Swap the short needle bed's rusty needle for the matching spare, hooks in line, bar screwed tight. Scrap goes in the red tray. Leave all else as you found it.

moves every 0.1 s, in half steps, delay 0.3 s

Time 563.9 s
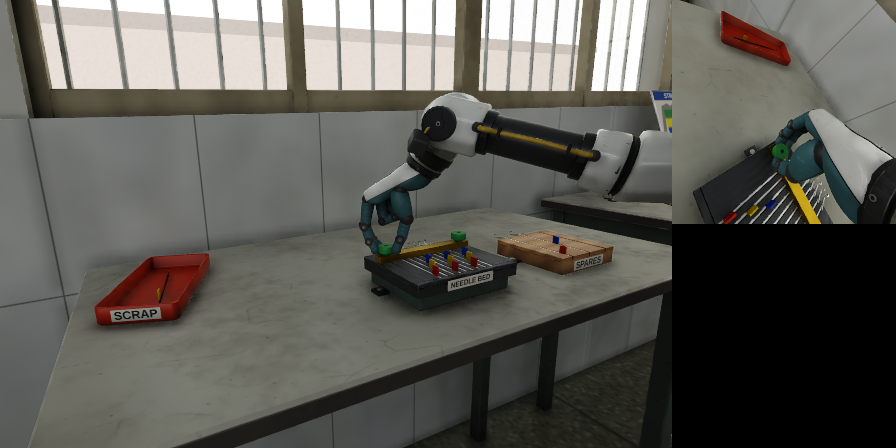C513 R518547416500600499420500560018t515530624i524563626m506563625r490541558l479541552e601512355

R501496497501620497500r499501499
R501496497501620497500
R502496499502618499500
R502496499502606499500
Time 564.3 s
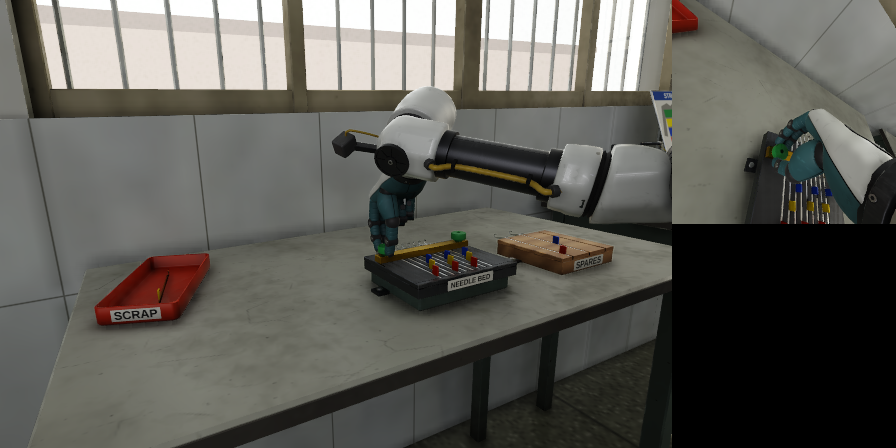C513 R518548416499600500490500599018t516530624i524563626m506563625r490541557l478541551e586512342

R502494499502588499500t501516495i498492497m500493497r500501500
R501494497500564500500t500506499i499497499m500498499
R503494496500540500500t500499500i500501500m500501500r500499500
R503494496500520500500t500498500i500503500m500503500r500499500
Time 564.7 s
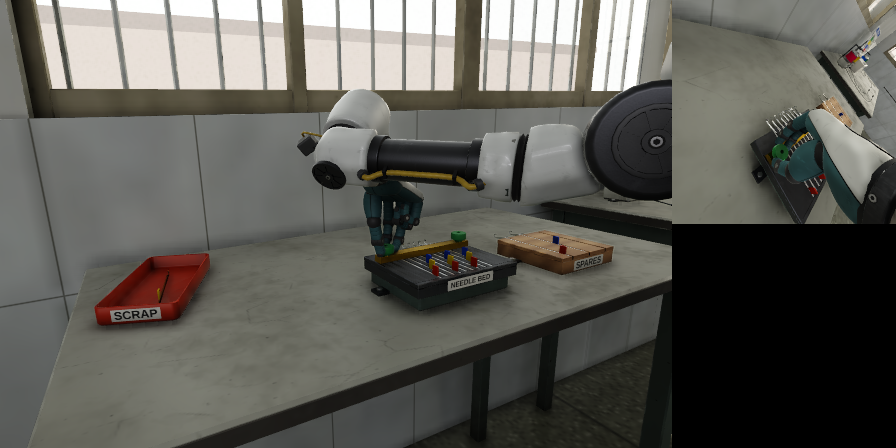C513 R518548416500600501562499579018t515530624i524562626m506562625r490542556l478542551e568504345

Rt500496500i500505500m500505500
R501496497t500495500i500507500m500506500r500499502l500499501
Ri500505500r500499506l500498505
Rt500499500i500502500m500502500l500499504
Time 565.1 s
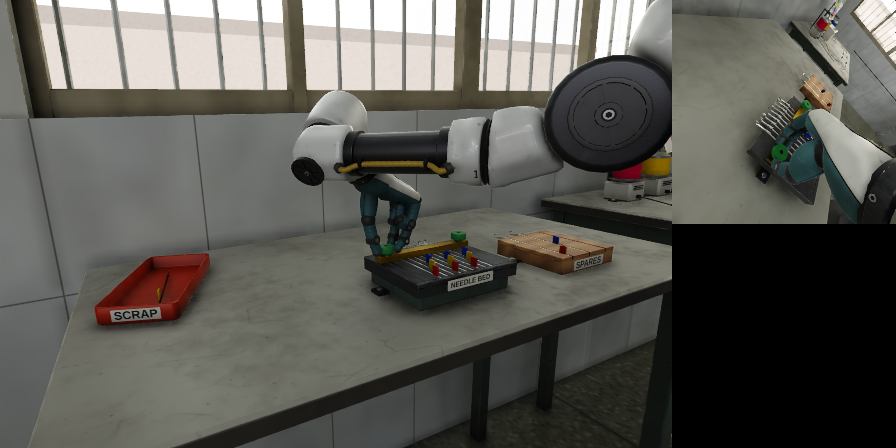C513 R519547416501600501580499560023t515527625i524565626m506565625r490542556l478542551e561499350

R500496500500494500500l500500504
R499496498498486501500r500500502l501499504
R501498497498468501500r500500502l501499504
R501498497501446502500r500500502
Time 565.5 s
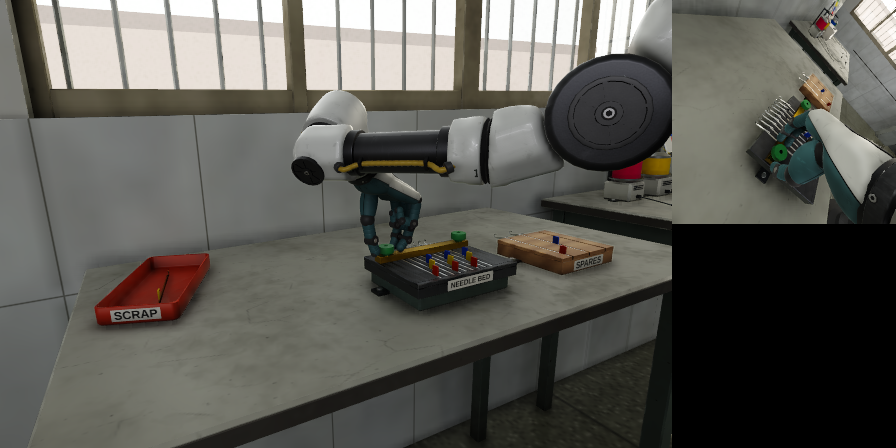C513 R519547416501600500580499560032t515523625i524570626m506570625r490540562l478540555e561499350

R501498497501422502500r500500502
R501496497500400500500r500500502
R503498496500388500500
R503498496501382502500
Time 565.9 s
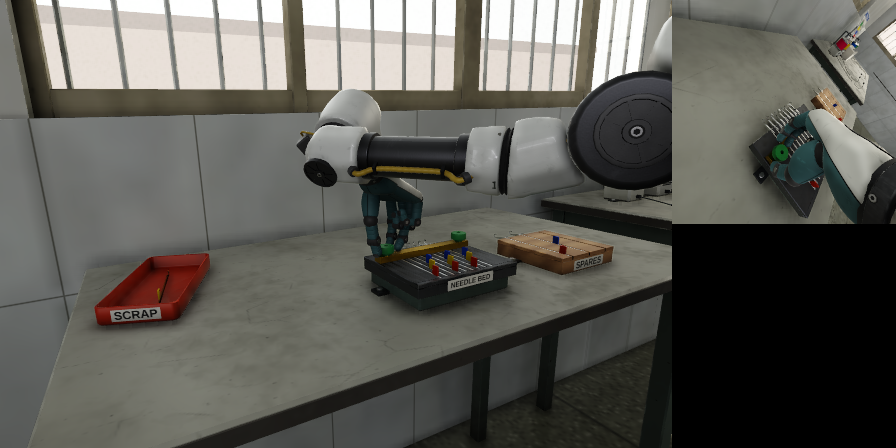C513 R518547416500600500565500576031t515523625i524570626m506570625r490540564l479539559e565502347

R501496497501382502500
R500496500503380501500
R499496498501382502500
R499498498500384500500
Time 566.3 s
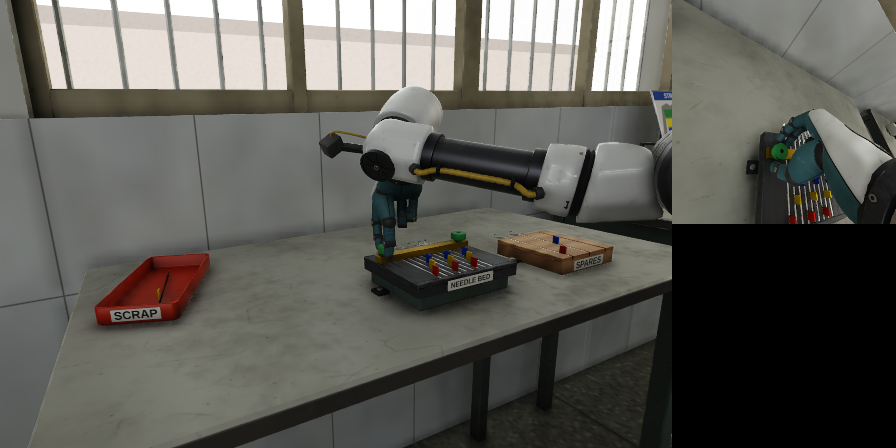C513 R518548415500600499486501599031t515523625i524570626m506570625r490540566l479539559e582511342

R499496498500386500500
R501498497498386501500
R499496498498386501500
R499496498498386501500
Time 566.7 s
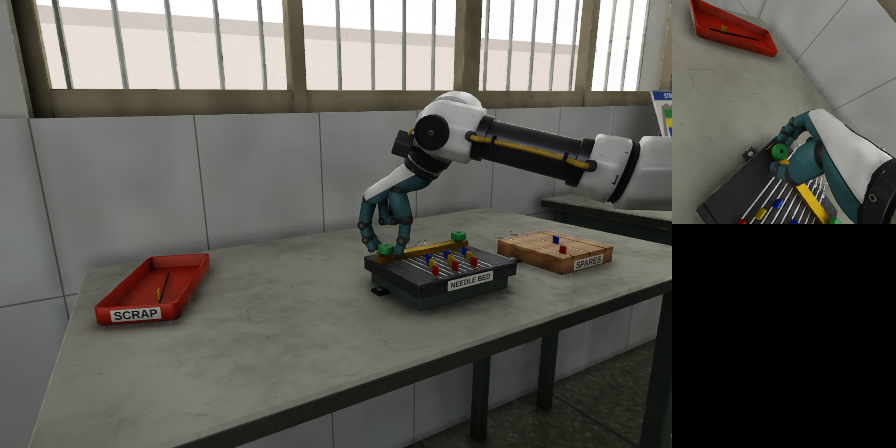C513 R518548416501600501418500557031t515523625i524570626m506570625r490540566l479539559e598513351

R499494498498386501500
R499494498497386499500
R499494498497388499500
R499494498497400499500
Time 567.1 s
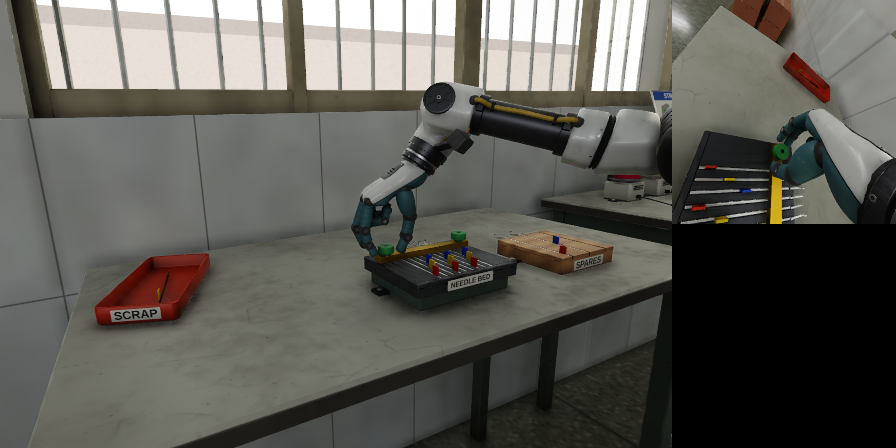C513 R519548416500600501402501482031t515523625i524570626m506570625r490540566l479539559e602506369

R501494497497414499500t500506500i500494500m500495500
R500494496497438499500
R502494495500464500500t500505500i500494500m500495500
R503496496500492500500t499500500i500494500m500495500
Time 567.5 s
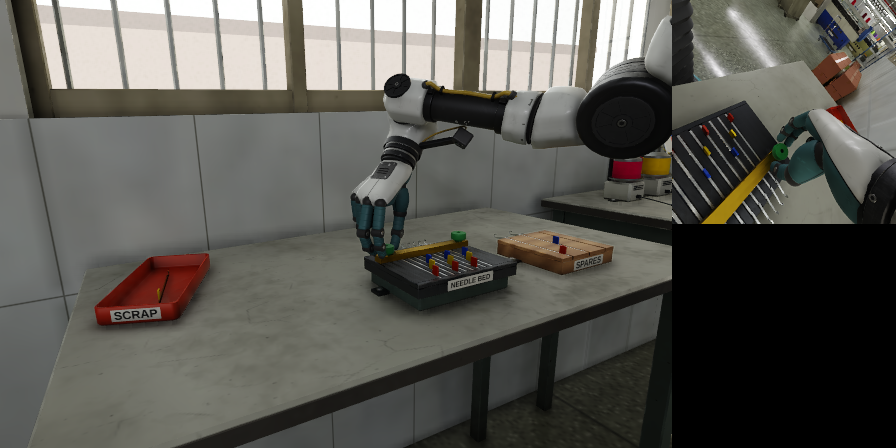C513 R518548416500600501439500420031t515524625i524570626m506570625r490540566l479539559e586496378

R503496498500516500500t500501500i500497500m500497500
R502496499502546499500t501509498i499497499m500497499r500500499
R502498499502570499500t502518495i498494497m500495497r500500497l500500498
R502498499500590500500t502522493i498490497m499491496l501500497
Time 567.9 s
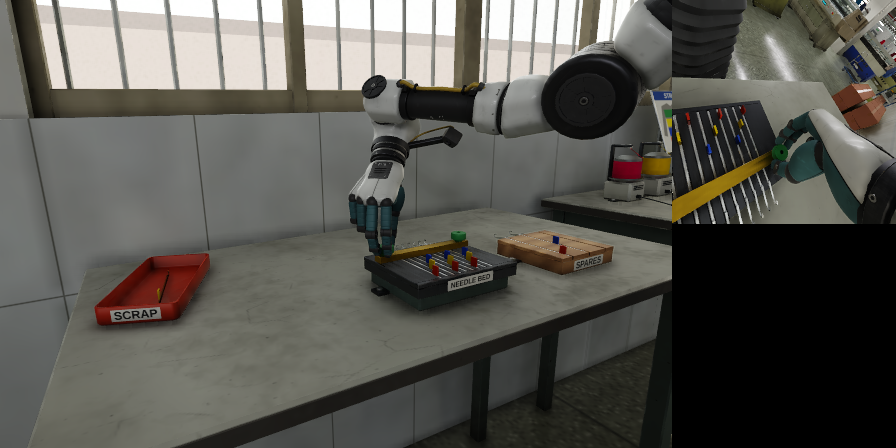C513 R518547416500600500457500410022t515526625i524563626m506563626r490540566l479539559e576491380

R501496497498604501500i499490497m499491496r500500497
R500496496501612502500i499488497m499490496r500500497l501501497
R500496496501614502500i498488496
R500496496501612502500t503519494r500500497l500500498
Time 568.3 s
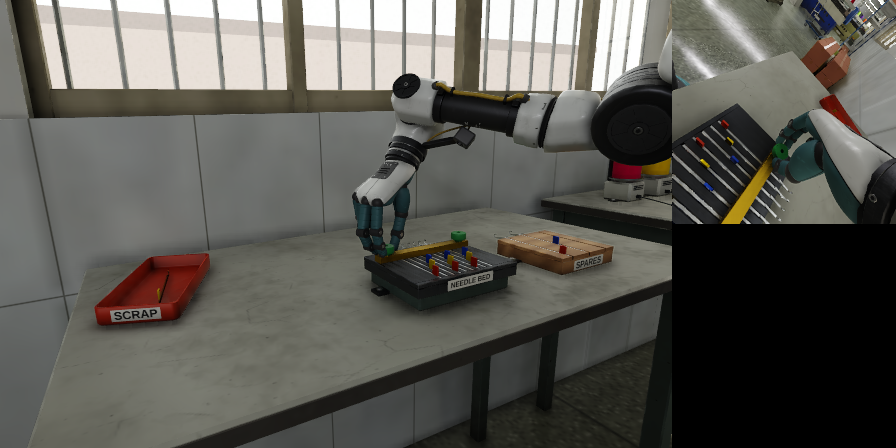C513 R518548416501600500418501443019t515530624i524564626m506564625r490540563l479539557e590498377

R499496498500614500500l500500498
R499496498500616500500r500501497l500500498
R499496498500614500500
R501496497502614499500r500501498l500501498
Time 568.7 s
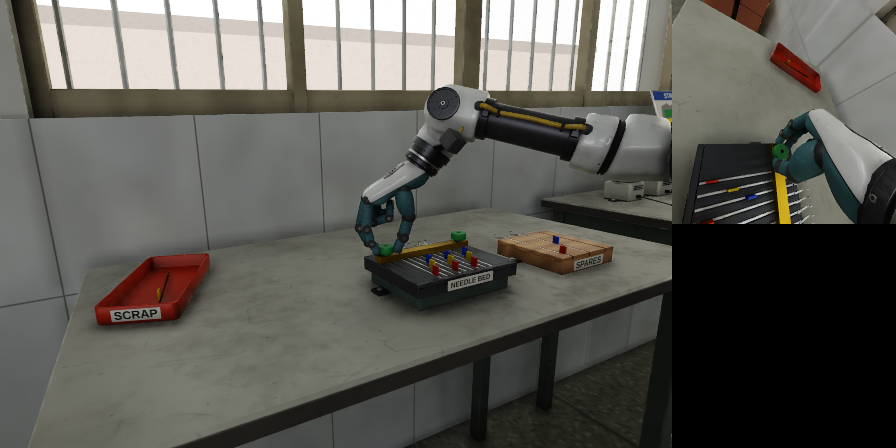C513 R518548416500600500402500518018t514530624i524563626m506563625r490540560l479540554e604508366

R499496498501618497500
R499496498501620497500
R499496498501622497500t502517495i499490497m500493497r499501499l500501499
R502496499501620497500t503519494m500491496
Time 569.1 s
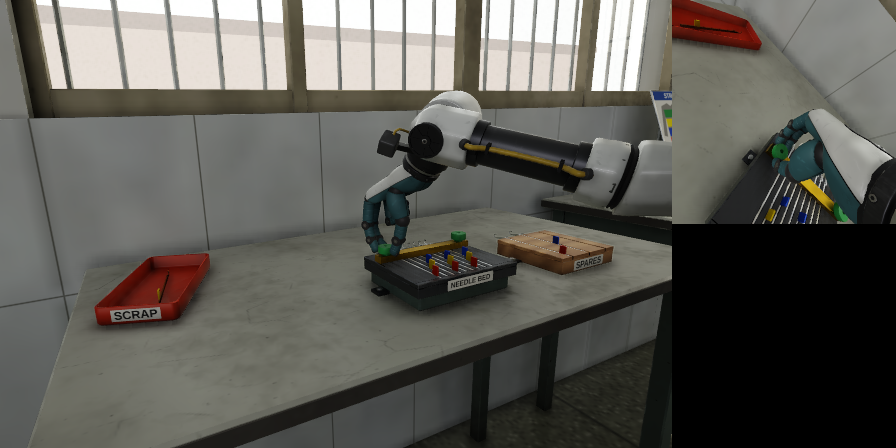C513 R518548416499600499444500583018t515530624i524563626m506563625r490541557l479540552e596513348

R502496499501622497500t505520494i498490497m500490496r500501499
R503494498502612499500t508520494m500489496r500501499
R503494498502596499500t509518494i498492497m500490496
R505494497500572500500t506509498i499497499m500495498
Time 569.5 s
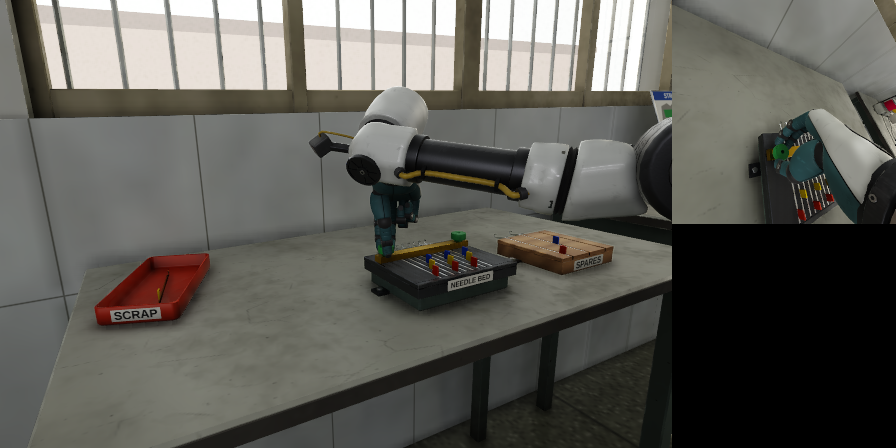C513 R518548416500600499524501597017t511530624i525561625m506564625r490542556l478542551e578510342

R504494495500548500500t502499500i500501500m499500500r500499500
R504494495500526500500t503497501i500504501m499502500
Rt504495501i500506501m499504500
R506496494t505494500i500510500m500505499r500500503l500499502
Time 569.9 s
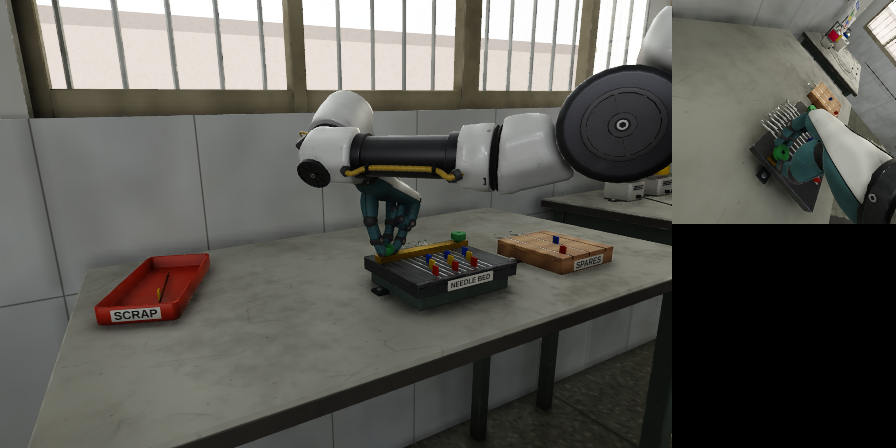C513 R518548416500600501572500569016t507531623i525560625m507564625r490543556l478542551e564501348

R501498497498500501500t506495500i499507500m500503500r500499503l501498505
Rt504498500i499504500r500499507l500499504
Rl500499502
Rt501501500r500500503l501498503
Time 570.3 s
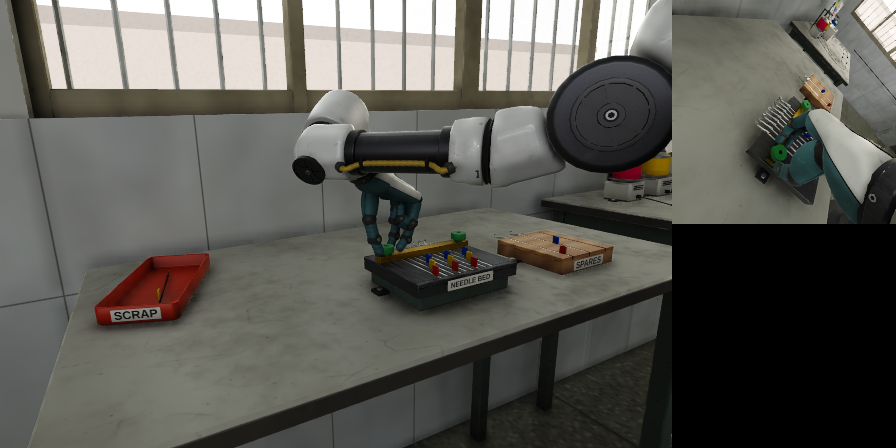C513 R519547416500600501580500561029t511525624i525568625m506570625r490542557l478541552e562499350

Rr500500502
R503494496500494500500r500500502l501499503
R503496496500484500500r500500502
R500496496501464502500r500500502
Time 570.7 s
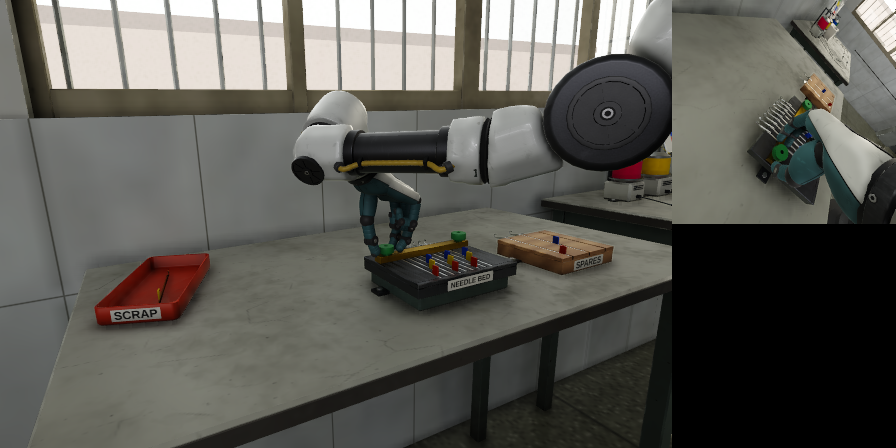C513 R518548416500600500580500561031t514524624i524570625m506570625r490541563l478539556e561499350

R500498496501442502500l500501501
R501498497500416500500
R501498497500396500500l500501501
R501496497501386502500
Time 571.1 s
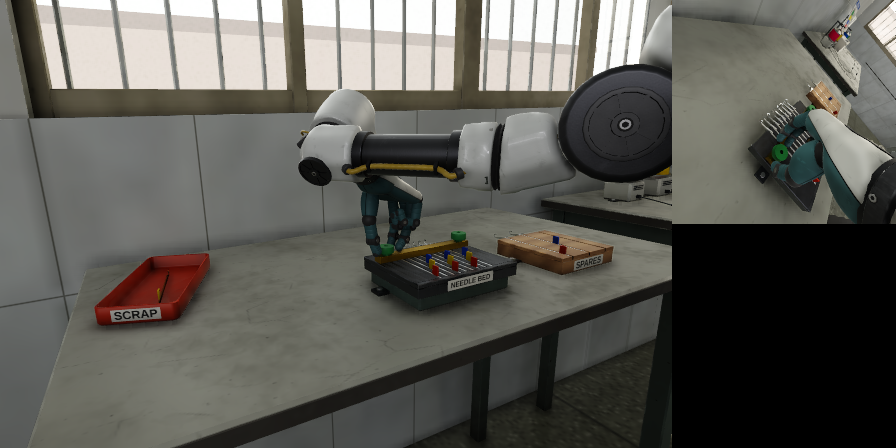C513 R518547416500600500568500573031t514524624i524570625m506570625r490540566l479538558e564501348

R503496498503382501500
R502496499503382501500
R501496497500380500500
R499496498500382500500
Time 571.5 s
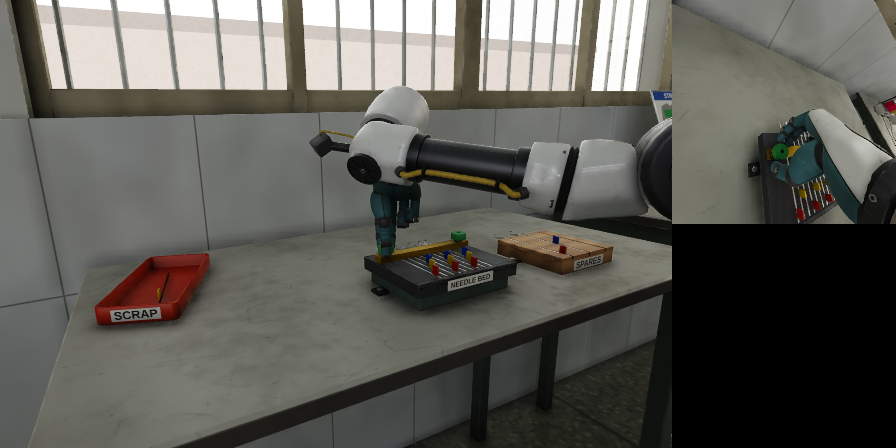C513 R518547415500600499503501600031t514524624i524570625m506570625r490540566l479539560e578510342

R499496498501388502500
R499498498499390503500
R499498498498388501500
R499496498498386501500
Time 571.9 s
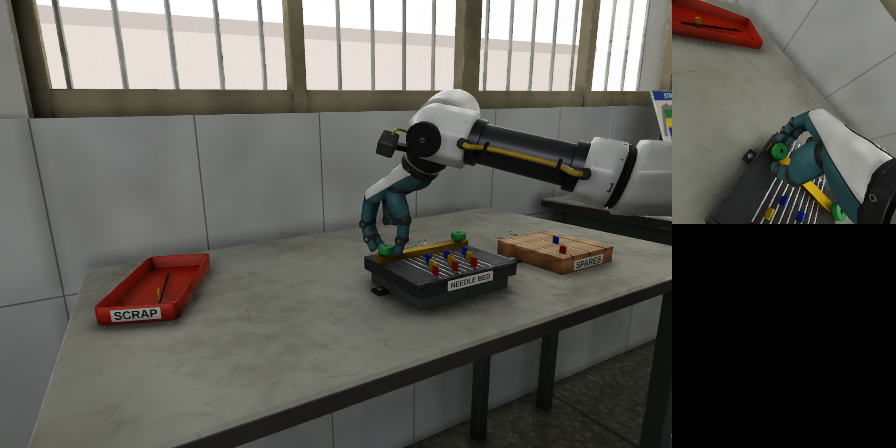C513 R519547416501600500428500570031t514524624i524570625m506570625r490540566l479539560e595513348

R499496498498384501500
R499496498498386501500
R499494498497388499500
R499494498497388499500
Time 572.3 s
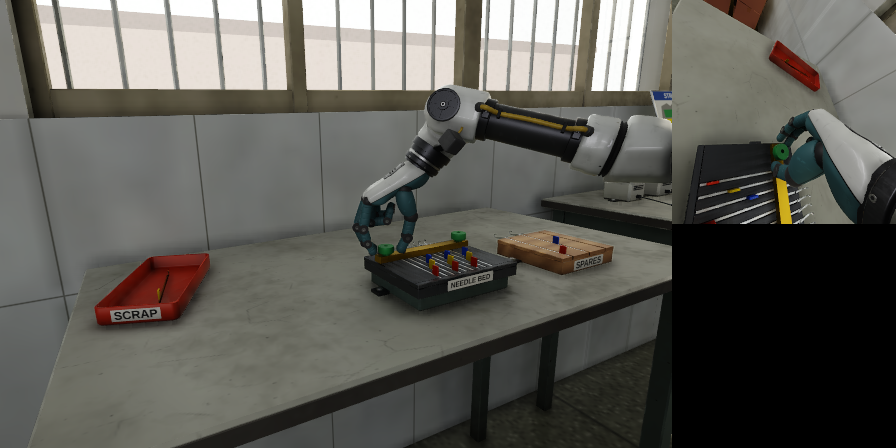C513 R519548415500600501400500499031t514524624i524570625m506570625r490540566l479539560e604508365

R499494498498398501500
R501494497498416501500t501506500i500495500m500495500
R500494496500442500500t501510500
R503492496500466500500t500510500i500489500m500490500
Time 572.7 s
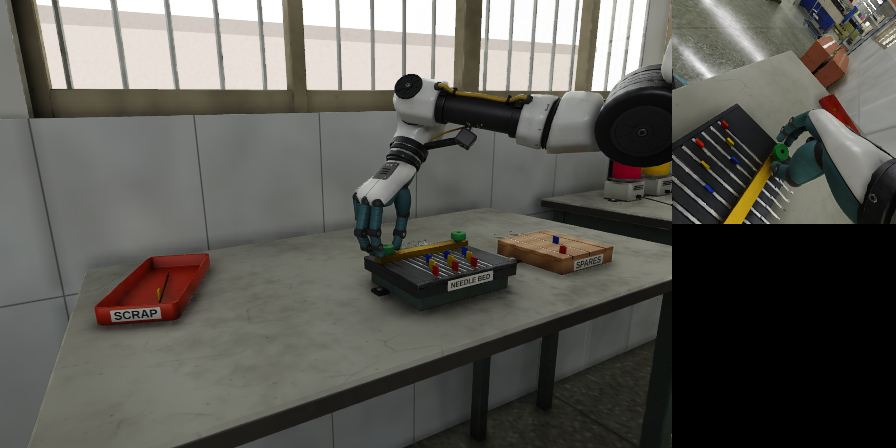C513 R518548416500600501429500429031t514524624i524570625m506570625r490540566l479539560e590499377

R503494496499494498500t500502499i499498499m500498499
R501496497499520498500t501511496i499496498m500496497r500500498l500500498
R501496497502548499500t502522491i498492496m500492495r500500497
R501494497502570499500t503526490i498489496m499490495l501500497
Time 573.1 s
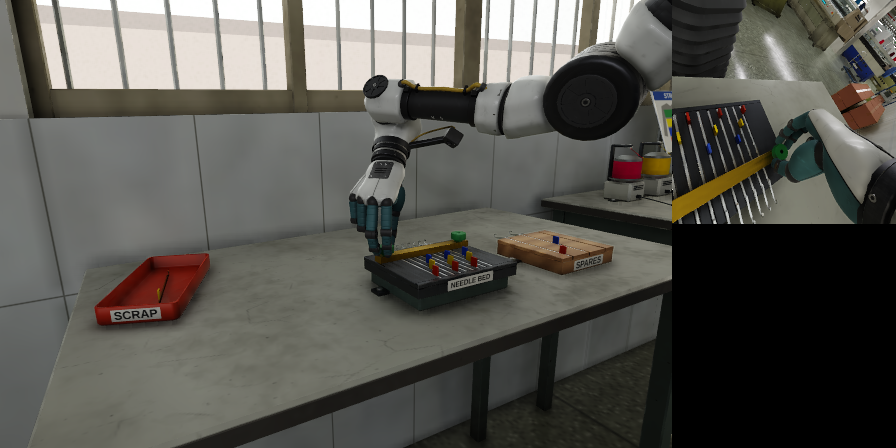C513 R518547416499600500458500409020t515529625i524563626m506564626r490540566l479539560e577491380

R500494496501594502500t504525491i498487496m499487495r500500497
R498494497501608502500t507525491r500500497l501501498
R499494498501616502500t511525491r500500497l500500498
R498494501500616500500t515525491i498491497m499485494r500500497l500500498
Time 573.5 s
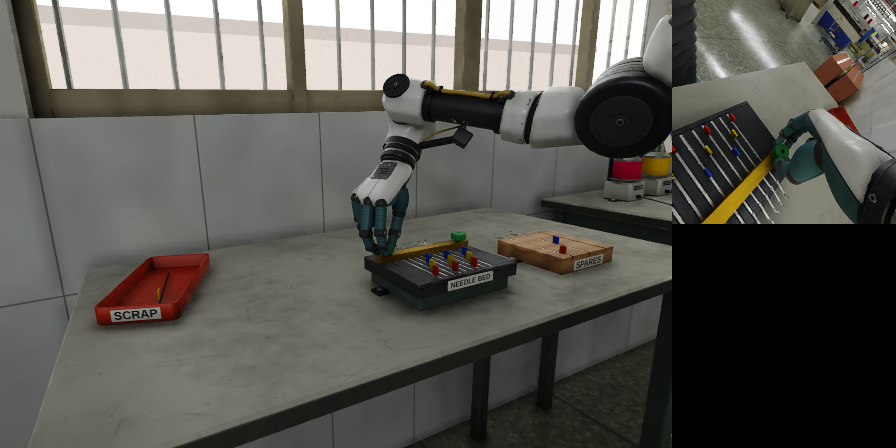C513 R519548416501600500429501430018t511531623i524563625m506564625r490540563l479539557e585496378

R497494499501614502500t517525491l500500498
R498494501501612502500t518525491r500501497l500501498
R499494503501614502500t520525490m499484493l500501498
R500494504502614499500t522524491l500501498
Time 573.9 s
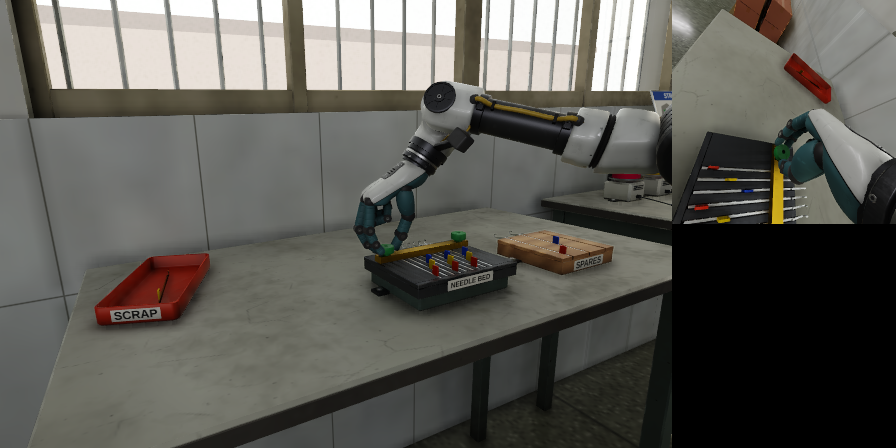C513 R519548415501600500400501500015t505532622i525559624m506565625r490540560l479540554e603506369

R500494504501616497500t524524490m499483492r499501498
R503494505501618497500
R505494504501620497500t526524491i497495498m498481492r500501499l500501499
R507492505502618495500
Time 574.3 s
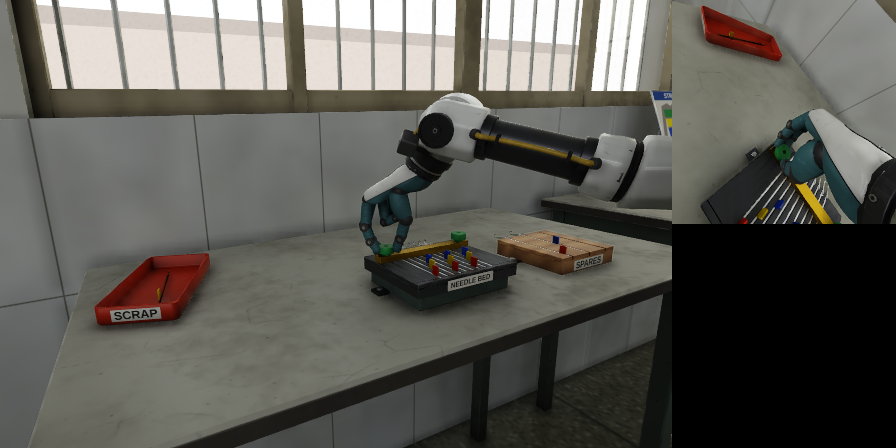C513 R518548414499600499427500569013t502534622i525557624m507566625r490541557l479541552e600513352

R509492504502604495500m498479490r500501500
R514492504502588495500t525525490i498500500
R516494505500574496500t508522491i499500499m499483493
R520494498498566497500t497518493i499496499m497481494
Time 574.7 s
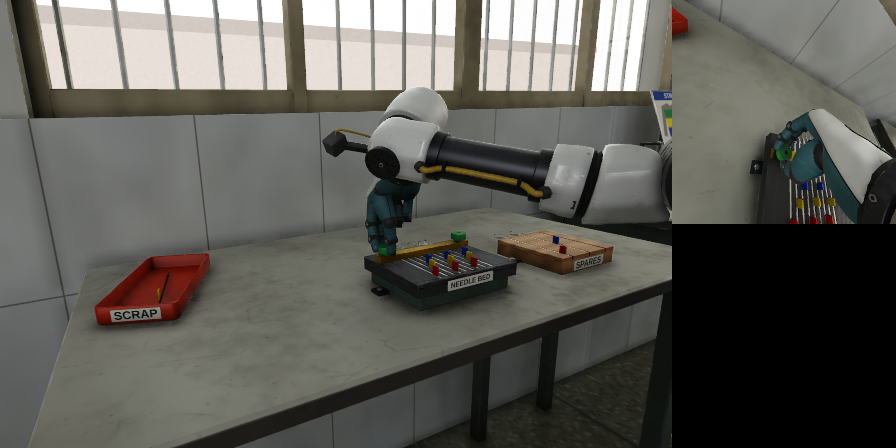C513 R516548415498600499496501600012t504533622i524553622m506568626r490542556l478542551e584512342

R517496490497562495500t494509497i499494498m497484494
R513498486497560495500i499491497
R510500485497554495500t493510496m499485494
R510502485495548496500t493509496i499491497m499486494
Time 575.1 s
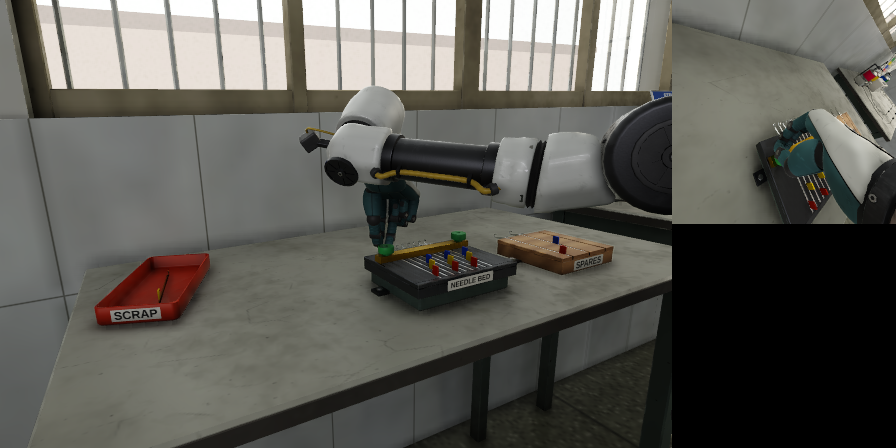C513 R517547417497600501544500590000t524549618i523556624m507562625r490543556l478542551e573507344

R510502485495540496500t493508497i499492497m499486494
R509502483495532496500t492506498i499493498m499487495
R508502482495520496500t492503499i499494498m499489495
Rt492500500i499495498m499491496
